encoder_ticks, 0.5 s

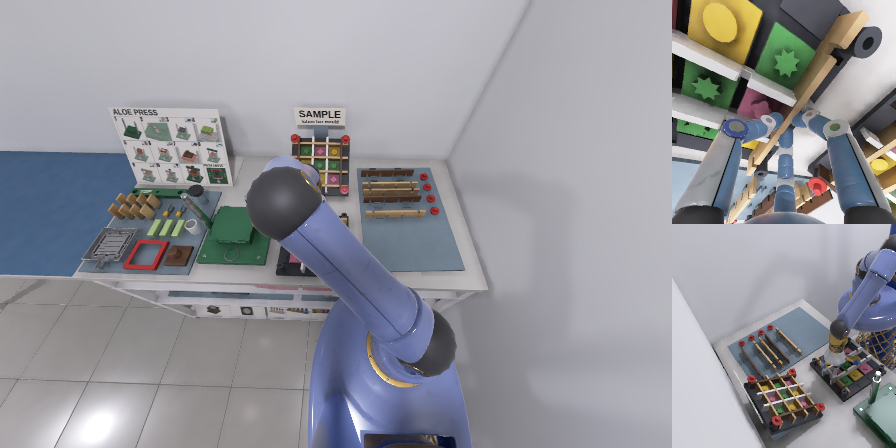R joints -65 45 -44 107 42 37 -1, 480 238 49, 15 -1 -99, 99 0 15, 11, tips 0 -9 146, 12 10 147, -12 10 147. Torso joints 524. Base. Head 1 57. Camera 10 153 735, 54 1 -84, 2 -100 0
1305,2561,1551,3263,2526,2474,2042,11,0,-9,146,12,10,147,-12,10,147,524,0,0,2048,2064,2696

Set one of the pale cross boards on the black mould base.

1305,2562,1551,3262,2526,2474,2042,19,0,-13,146,16,12,147,-16,12,147,524,0,0,2048,2063,2696
